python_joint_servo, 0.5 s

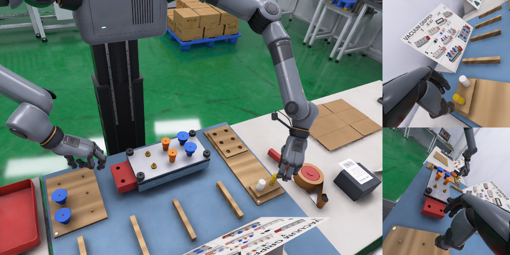R joints 25 92 -72 132 77 -18 -29, 357 -228 154, 1 2 -100, 35 94 2, 58, tips 16 9 124, 27 84 125, 6 84 125, -13 40 67. L joints 47 64 -73 69 118 -30 -50, 607 376 108, 0 0 -100, -76 65 1, 30, tips 17 -24 124, 26 -70 125, 6 -70 124, -13 -40 67. Torso joints 859. Base. Camera 937 -230 821, -62 39 -68, 46 88 9
right.servo_j([0.439, 1.602, -1.255, 2.307, 1.343, -0.307, -0.506])
right.gripper.move(0.058)
right.move_thumb(0.016, 0.009, 0.124)
right.move_index(0.027, 0.084, 0.125)
right.move_middle(0.006, 0.084, 0.125)
right.move_ring(-0.013, 0.040, 0.067)
left.servo_j([0.812, 1.109, -1.279, 1.202, 2.059, -0.515, -0.869])
left.gripper.move(0.030)
left.move_thumb(0.017, -0.024, 0.124)
left.move_index(0.026, -0.070, 0.125)
left.move_middle(0.006, -0.070, 0.124)
left.move_ring(-0.013, -0.040, 0.067)
torso.move(0.859)
base.move(0.000, 0.000, 0.000)

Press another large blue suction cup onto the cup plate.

right.servo_j([0.311, 1.557, -1.070, 1.953, 2.114, -0.465, -1.345])
right.gripper.move(0.059)
right.move_ring(-0.013, 0.040, 0.066)
left.servo_j([0.812, 1.110, -1.278, 1.201, 2.060, -0.517, -0.871])
left.move_thumb(0.017, -0.024, 0.123)
left.move_index(0.025, -0.070, 0.125)
